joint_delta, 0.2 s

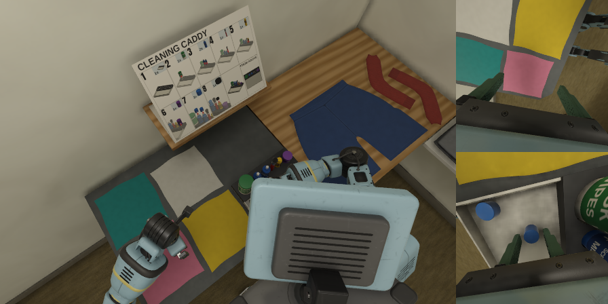R joints 83 47 -84 123 61 -87 -15, 377 -188 27, 1 0 -100, 100 0 1, 45. L joints 104 42 -58 116 92 -116 -18, 436 202 285, 0 0 -100, -100 0 0, 110. Torso joints 416. Base. Camera 259 123 1210, 32 -24 -92, -60 -80 0

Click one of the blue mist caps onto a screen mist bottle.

R500500500500500500500463 B500500500
